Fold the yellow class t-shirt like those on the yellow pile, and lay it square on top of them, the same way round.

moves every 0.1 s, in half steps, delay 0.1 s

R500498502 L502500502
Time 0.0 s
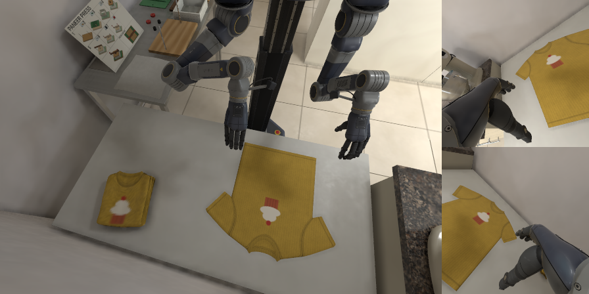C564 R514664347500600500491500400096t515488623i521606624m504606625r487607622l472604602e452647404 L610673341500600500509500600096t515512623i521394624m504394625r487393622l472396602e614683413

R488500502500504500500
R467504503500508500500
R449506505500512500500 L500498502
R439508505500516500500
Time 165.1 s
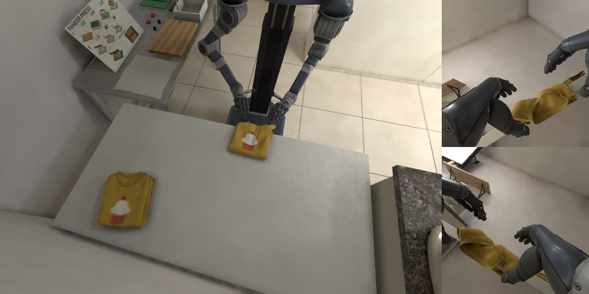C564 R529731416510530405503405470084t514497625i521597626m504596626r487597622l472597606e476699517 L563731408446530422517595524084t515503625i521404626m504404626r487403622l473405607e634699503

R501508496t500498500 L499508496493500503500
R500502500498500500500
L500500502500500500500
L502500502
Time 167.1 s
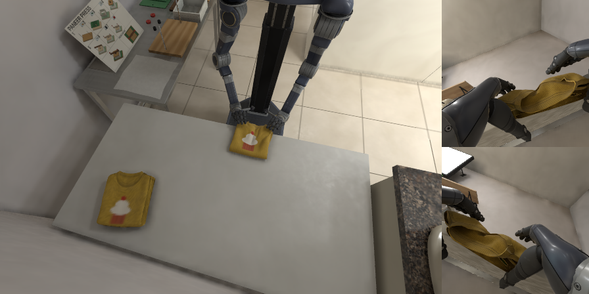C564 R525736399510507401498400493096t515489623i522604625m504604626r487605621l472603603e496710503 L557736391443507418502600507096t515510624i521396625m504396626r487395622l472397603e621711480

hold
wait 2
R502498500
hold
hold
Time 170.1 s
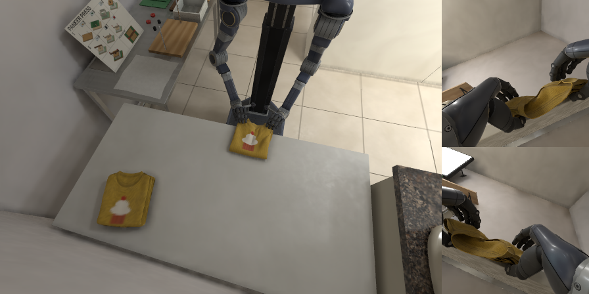C564 R527734403510507401498400493041t515517625i521573626m504573626r487574622l472575609e491709506 L558734396443507418502600507041t515482624i521426626m504426625r487426622l473424609e624710485

Rt500505500 L500496502t500496500m500504500l500503500
R500496502t500505500 Lt500495500m500503500
Rt500505499i500496499m500498499r500493500l500494500 L502498502t500493499i500504499r500506500l500507500
Rt500511498i500493499m500496499r500492500l500493500 Lt501487497i500508498m500504499r500507500l500507500
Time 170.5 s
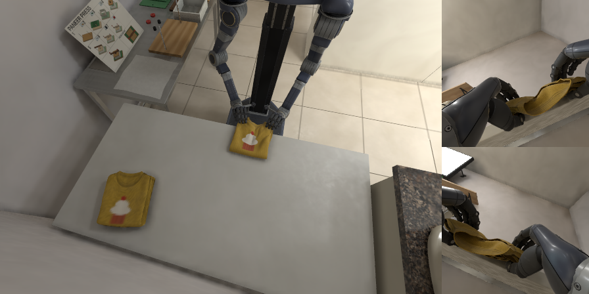C564 R527733404510507401498400493032t515522625i521569626m504569626r487570622l472571609e491708506 L557733396443507418502600507032t515478625i521431626m504430625r487430622l473428609e624709485

R502500502t501513497i500491498m500495499 Lt501486497i500509498m500505499r500506500l500506500
Rt501512497i500493498m500496499r500497500l501497500 Lr500504500l500503500
Rt501509498i500494499m500496500r500497500l501497500 Lt500491498i500506499m500504499r500503500l500503500
R500498502t500506498i500495499m500496499r500497500l500497500 L501498504t500492498i500506499m500504499r500503500l500503500
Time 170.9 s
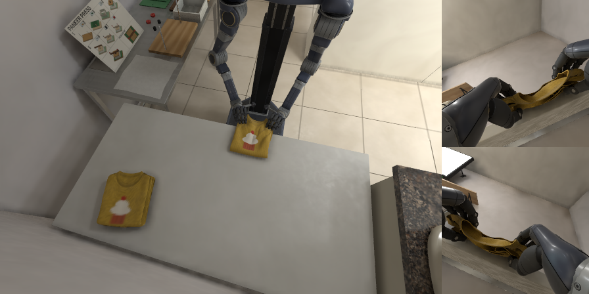C564 R527733404510507401498400493013t516535622i521560624m504564624r487562622l472564609e491708506 L558733396443507418502600507014t516465622i521438624m504435625r487437622l472435609e624709485

R499496504t500506498i500495499r500497500l500497500 Lt501492498i500507499m500505499r500503500l500503500
Rt500507498i500494498m500496499r500497500l500497500 L500498502t501492497i500507498m500505499r500503500l500503500
R501498504i500494499m500497500 L500496502t501491497i499508498m500505499r500503500
Rr500498500l500498500 Lr500503500l500502500
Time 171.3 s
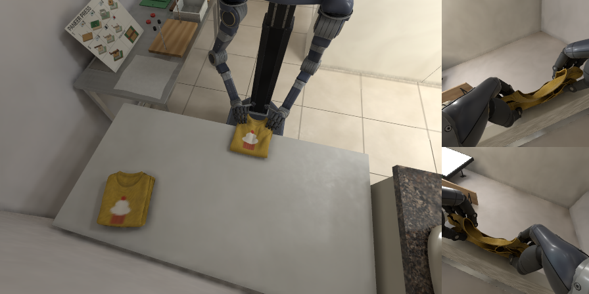C564 R527733404510507401498400493006t516538621i521559624m504560624r487559622l472560609e490708506 L558733396443507418502600507010t516463622i521440625m504437625r487441622l472439609e624709485

R500498502t500507498i500493499m500497500r500498500l500498500
Rt500508498i499493498r500497500l500498500 Lt501490497i500508498m500504499r500502499l500502500
Rt500509497i499492497m500496499l500498500 L502500502r500502499
R502500502t501510497m500496499r500497499l500498500 Li500509498m500505499
R502498502 L502498502t501489496r500502500l500501500
Ri500492498l500499500 Li499509497m500505498
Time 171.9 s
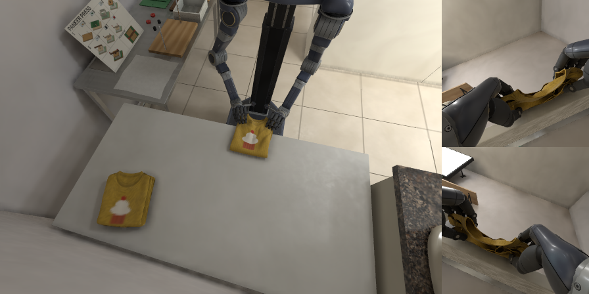C564 R527733404510507401498400493005t516538622i520558625m504558625r487556622l472557609e490708506 L558733396443507418502600507009t516463623i521440625m504439625r487443622l472442609e624709486

R500498502t501510497m500496499r500498500l500499500 Lt501488496i499509497m500505498r500503500l500501500
Rt500511497i500491498 L500498502
Ri500490497r500497500l500498500
Rt500512496m501495498 Li500510497l500501500
Rt500513495i499489496r501497499l500498500
Lt501487496m501505499
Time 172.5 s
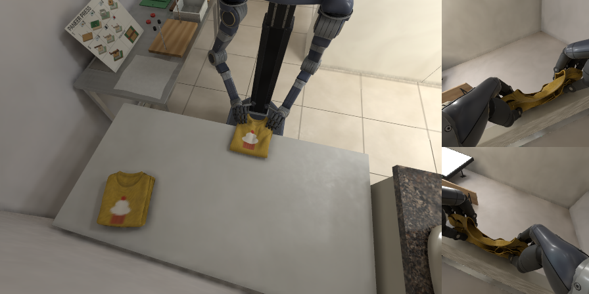C564 R527732404510507401498400493005t516538623i522557626m504557625r487553622l472554609e490708506 L558732397443507418502600507008t516464623i521441626m503440625r487445622l472444609e624709486

Rm500495498
Lr501502499
Lt501486496i499511497m500506498l500501500
Li499511496
Lt501486495r500503500l501501500
Lt501485495i500512496m500507498l501502500
hold
Lm501506497l500501500
Re517504510 Lt501484495m501507497r500502499l500501500
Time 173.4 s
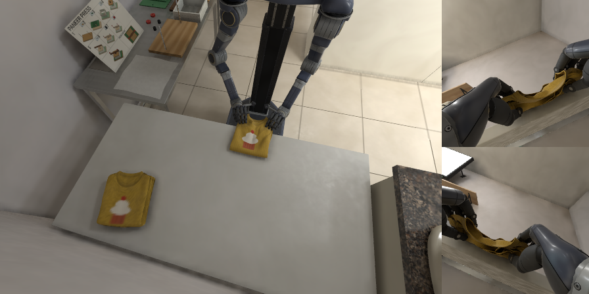C564 R527732404510507401498400493004t516538623i521557626m504557625r488553622l472553609e490708506 L558732397443507418502600507007t516464624i522442626m504441626r487447622l473447609e624709486

Re528504518
Re528504516
Re524504514 Li498512496r500502499
Re523502511
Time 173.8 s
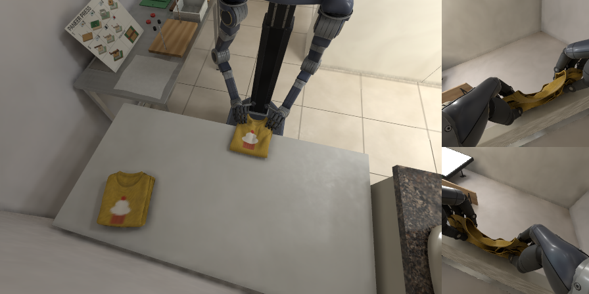C564 R527733404510507401498400493004t516538623i521557626m504557625r488553622l472553609e495709509 L558732397443507418502600507007t516463624i522442626m504441626r487447622l473447609e624709486

Re523502509 Lr500502500
Re523502509 Lt501483494
Re523502509 Ll500501500
Re523502507 Lr501502499
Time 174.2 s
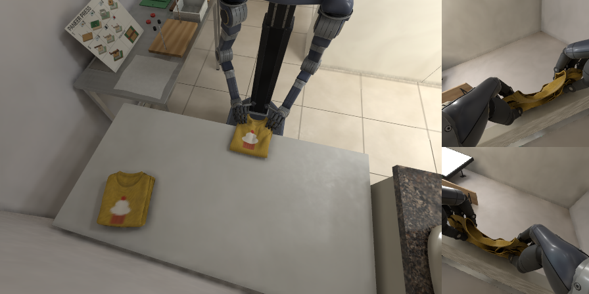C564 R527733404510507401498400493004t516538623i521557626m504557625r488553622l472553609e500709512 L558732397443507418502600507007t516463624i521442626m504441626r487448623l473447609e624709486

R500498500e523502505
Re523500505
R500496502e521500507 L500496500
R500486500504500499500e514496518 L500486498504500499500
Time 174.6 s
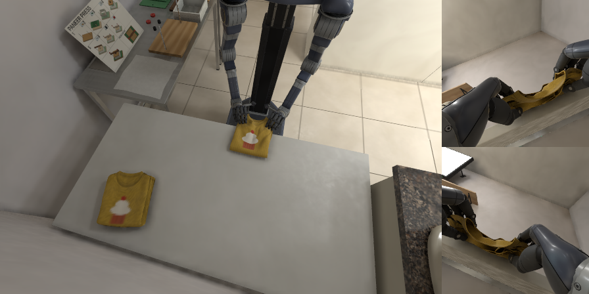C564 R527732404510507401498400493004t516538623i521557626m504557625r488553622l472553609e505709513 L558732397443507418502600507007t516463624i521442626m504441626r487448622l473448609e624709486

R500474498508500497500 L500474498508500497500
R498464500510500497500 L500466498510500497500m500507497
R498462498510500497500 L500462498510500497500
R497460495512500498500 L501458496512500498500i500513495
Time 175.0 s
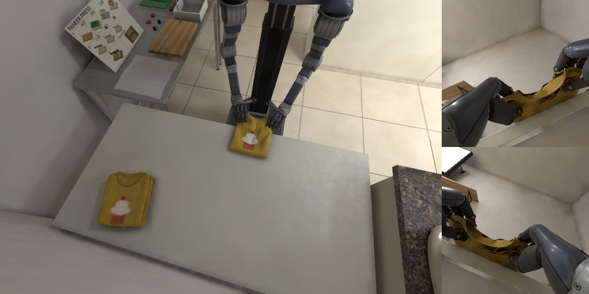C564 R527726404510513401496401486004t516538623i521557626m504557625r488552622l472553609e506708519 L558727396443513419504599514007t516463624i521442626m504442626r488449622l473448609e627707490

R497456493515500496500 L499456492515498496500
R497454492515500496500 L499454490515498496500
R495452489517500496500 L498452488517500496500
R494448485519500495500 L498450484519500495500
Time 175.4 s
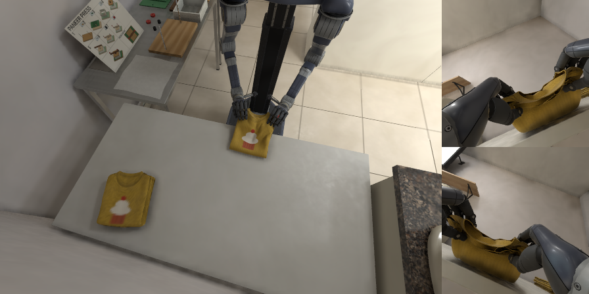C564 R526717401511524404494403475004t516538623i521557626m504557625r488552622l472553609e505705526 L557717394445524420506597525007t516464624i522442626m504442626r488449622l473448609e630704497

R494446483519500495500 L497446481519500495500
R495446479519500495500 L497446479519500495500m501507497
R493448477521500495500 L495446475521500495500
R492448473521500495500 L494448473521500495500
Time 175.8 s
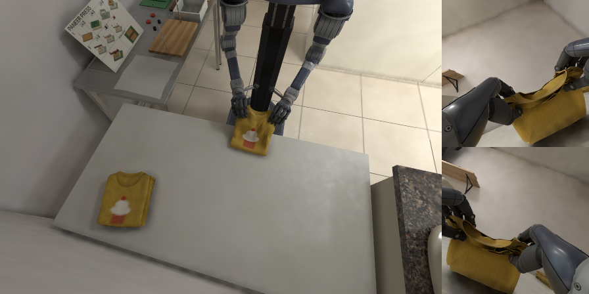C564 R525706397512538408490409460004t516538623i521557625m504556625r488552622l472553609e506703529 L556706389446539426511591540007t516464624i522443626m504442626r488449622l473448609e631702500

R490448470521500495500 L492448471521500495500
R492450469521500495500 L492450469521500495500
R493452465519500495500 L493452465519500495500
R492454460519500495500 L492456460519500495500
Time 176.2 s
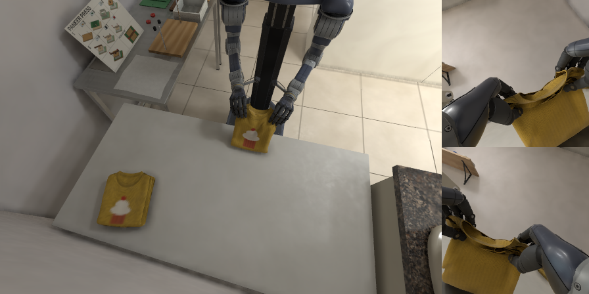C564 R523696390514552416486417446004t516537623i521557625m504556625r488552622l472553609e513706524 L555696382447552433514583554007t516464624i522443626m504442626r488449622l473448609e627705495

R490456458519500497500 L490456458519500495500
R486458458519500497500 L490456458519500495500
R486458460519500495500r500499500 L490456460519498497500
R487458462517500494500 L490458460517498496500
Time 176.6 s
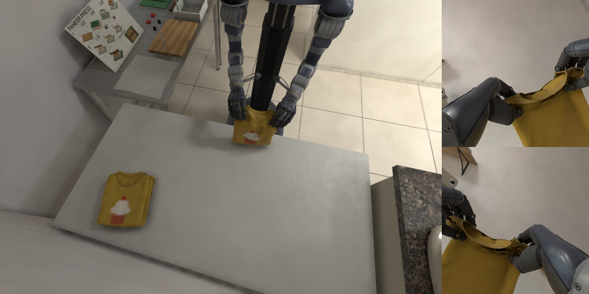C564 R520685379516565426483428433004t516537623i521557625m504556625r488552622l472553609e514712501 L552685372450565443517572567007t516464624i522443626m504442626r488449622l473448609e617712475

R489458462517500496500 L489458462515500496500
R491458462515500496500r500499500 L491460462515500496500
R491460464515500496500 L491462462515500496500
R492460469512500498500t501514495 L492460469513500496500
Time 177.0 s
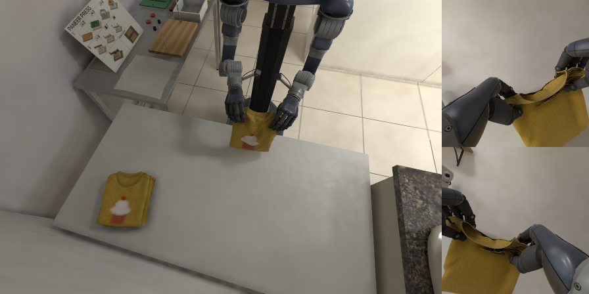C564 R518678372519572433481436426004t516537623i521557625m504556625r488552622l472553609e503712485 L550678364452572450519565574007t516464624i522443626m504443626r488449622l473448609e612712459

R493460475510500497500 L493460475511500495500
R496458483510500497500 L496458483510500497500
R497458490508500499500l500499500 L497458490508500499500
R497460493506500499500 L499460494506500499500
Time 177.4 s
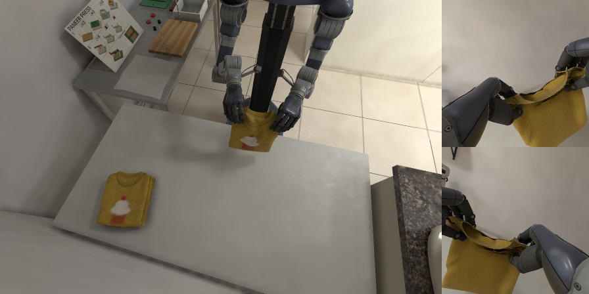C564 R516668366520577440480443420004t516537623i521556625m504556625r488551622l472553609e493705464 L549668358453577457520557580007t516464624i522443626m504443626r488449622l473448609e605707438

R499464496506500499500 L499464494506500499500
R499466496504500499500 L499466496504500499500
R500470498504500499500 L500470498504500499500
hold
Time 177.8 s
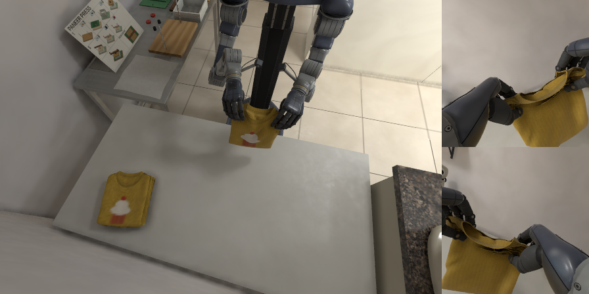C564 R516662365521579443479446418004t516537623i521556625m504556625r488551622l472552609e491700457 L548662357454579460521554582007t516464624i522443626m504443626r488449622l473448609e603703431

R502494502 L502494502
hold
hold
L500498502
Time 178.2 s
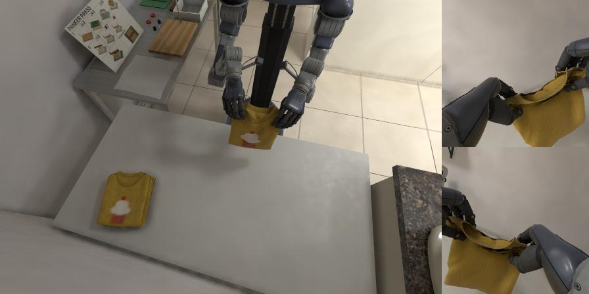C564 R516660365521580443479447418004t516537623i521556625m504556625r488551622l472552609e490699454 L548661357454580460521553582007t516464624i522443626m504443626r488449622l473448609e602702429

hold
hold
hold
hold
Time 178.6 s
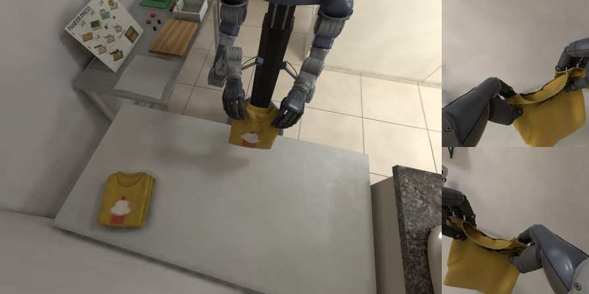C564 R516660365521580443479447418004t516537623i521556625m504556625r488551622l472552609e490699454 L548661357454580460521553582007t516464624i522443626m504443626r488449622l473448609e602702429

R500498502
hold
hold
hold
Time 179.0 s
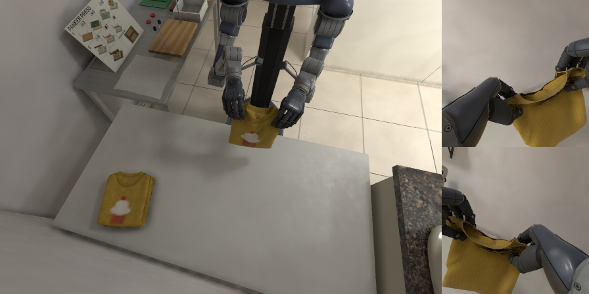C564 R516660365521580443479447418004t516537623i521556625m504556625r488551622l472552609e490699454 L548661357454580460521553582007t516464624i522443626m504443626r488449622l473448609e602702429

hold
hold
hold
hold
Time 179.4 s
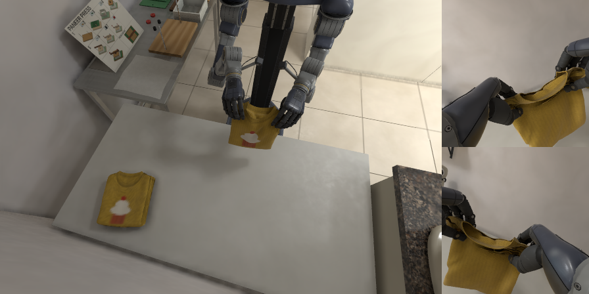C564 R516660365521580443479447418004t516537623i521556625m504556625r488551622l472552609e490699454 L548661357454580460521553582007t516464624i522443626m504443626r488449622l473448609e602702429

hold
hold
hold
R502488502e502490500 L502488502e502490498
R502472502e502474500 L502472502e502472498
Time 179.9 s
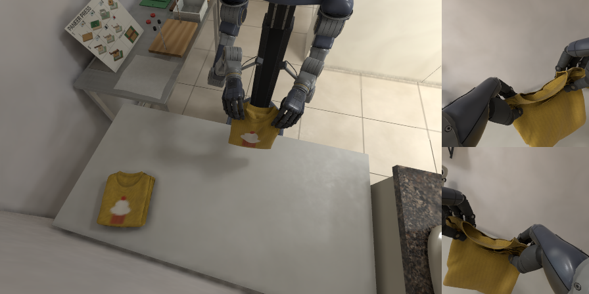C564 R516660365521580443479447418004t516537623i521556625m504556625r488551622l472552609e490699454 L548661357454580460521553582007t516464624i522443626m504443626r488449622l473448609e602702429

R499458504e500460500 L501458504e500460498
R499456504e498458498 L501456504e500458498
R502460502e500460500 L500460502e500460500
R502474502e502472502 L500472500e500470502
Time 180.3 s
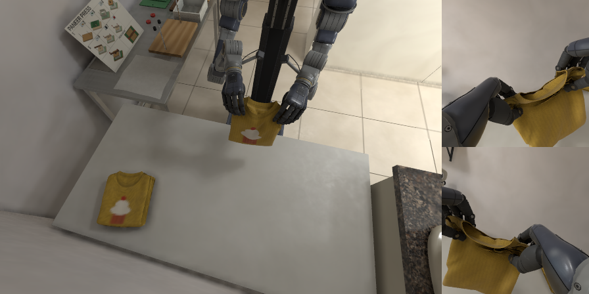C564 R516652365521580443479447418004t516537623i521556625m504556625r488551622l472552609e490691454 L548653357454580460521553582007t516464624i522443626m504443626r488449622l473448609e602694428

R500490502
hold
L502498502
R502496502
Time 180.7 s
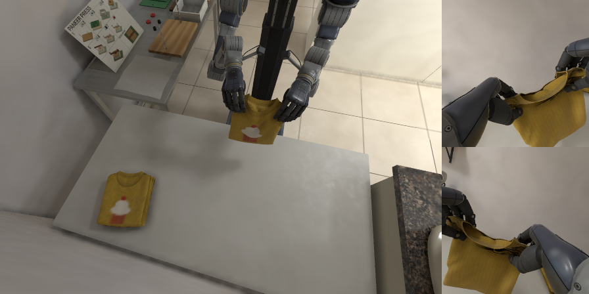C564 R516649365521580443479447418004t516537623i521556625m504556625r488551622l472552609e490688455 L548649357454580460521553582007t516464624i522443626m504443626r488449622l473448609e602690429

hold
hold
hold
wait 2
B503499499
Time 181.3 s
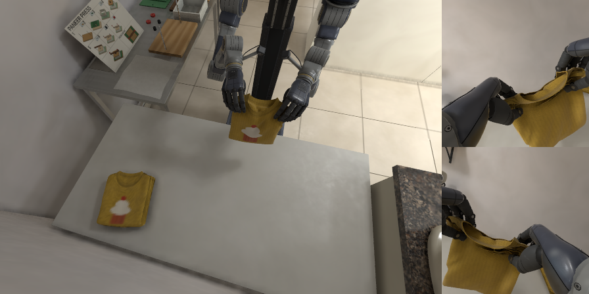C564 R516649365521580443479447418004t516537623i521556625m504556625r488551622l472552609e490688454 L548649357454580460521553582007t516464624i522443626m504443626r488449622l473448609e602690428

B508497497
B515494494
B522491492
B529488489
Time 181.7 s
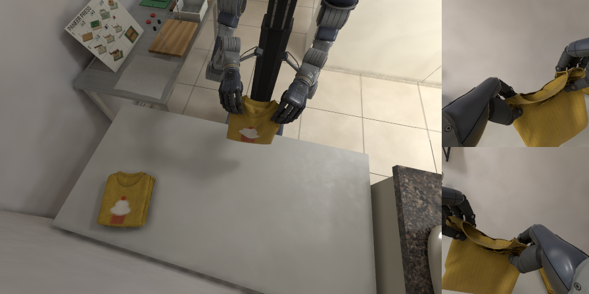C564 R512649362520580443478447418004t516537623i521556625m504556625r488551622l472552609e488688452 L544649354454579461522553582007t516464624i522443626m504443626r488449622l473448609e599690425

B535486487
B540484485
B544483484
B548481482
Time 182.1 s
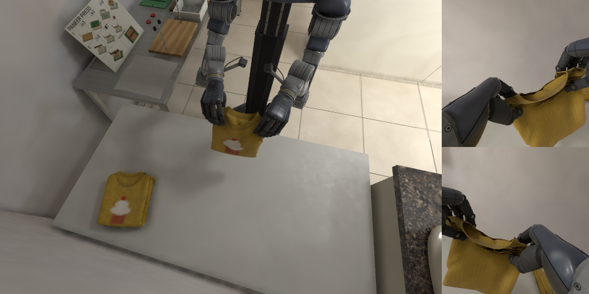C564 R495649350518580442474447419004t516537623i521556625m504556625r488551622l472552609e476688442 L527649340452580463525553581007t516464624i522443626m504443626r488449622l473448609e587690411

Lr500501500 B552479480
B554478479
B556477479
B556477479
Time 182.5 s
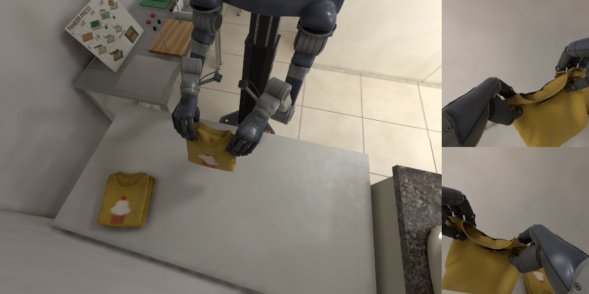C564 R471649334514580441469447421004t516537623i521556625m504556625r488551622l472552609e458688428 L502649323450580466530553579007t516464624i522443626m504443626r488449622l473448609e567690390

B556477479
B555477479
B554478480
B551480481
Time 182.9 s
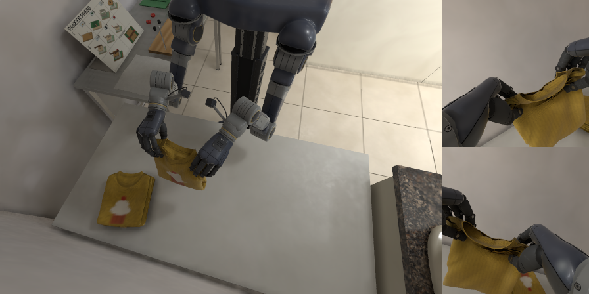C564 R444649320510580440464447423004t516537623i521556625m504556625r488551622l472552609e437688414 L474649306448580469536553577007t516464624i522443626m504443626r488449622l473448609e543690369

B548481482
B544482483
B539484485
B533487488
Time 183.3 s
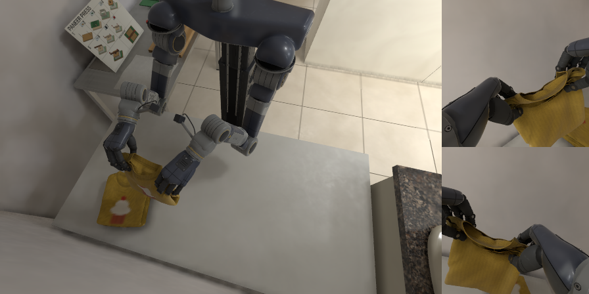C564 R420649309507580440460447425004t516537623i521556625m504556625r488551622l472552609e419688403 L450649293446580472540553575007t517464624i522443626m504443626r488449622l473448609e521690352

B527489490
B521492492
B514495494
B507497497
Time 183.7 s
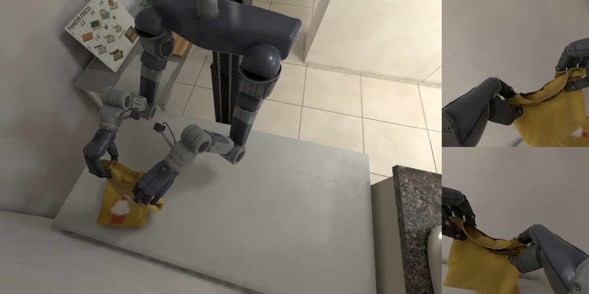C564 R408649304505580440458447426004t516537623i521556625m504556625r488551622l472552609e407688397 L436649287446580474542553574007t517464624i522443626m504443626r488449622l473448609e508690343

hold
hold
hold
hold
